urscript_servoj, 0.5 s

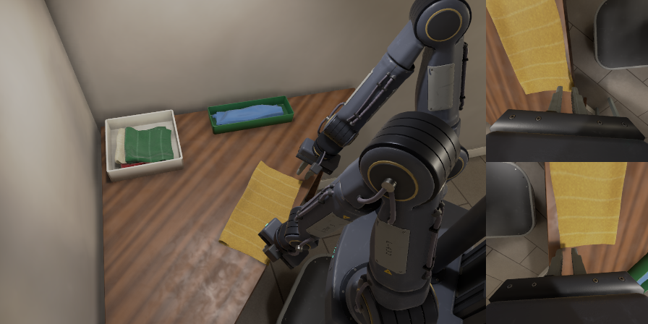R joints -32 29 -18 137 -69 14 -15, 348 -133 54, 26 3 -97, 96 11 26, 17. L joints -48 30 -41 143 25 2 -118, 320 147 54, 25 -7 -97, -94 24 -26, 17. Torso joints 459. Base. Camera 233 518 889, 28 -56 -78, -87 -49 4
servoj([-0.5616, 0.5106, -0.3217, 2.3963, -1.2024, 0.2356, -0.2664]) # right
rq_move(216) # right
servoj([-0.8429, 0.5297, -0.7156, 2.4966, 0.4280, 0.0348, -2.0563]) # left
rq_move(216) # left
set_torso([0.459])
set_base([0.000, 0.000, 0.0000])

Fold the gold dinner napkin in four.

servoj([-0.4592, 0.5163, -0.2225, 2.3498, -1.0867, 0.2871, -0.3988]) # right
rq_move(123) # right
servoj([-0.8486, 0.5626, -0.7294, 2.4487, 0.4414, 0.0953, -2.0300]) # left
rq_move(123) # left
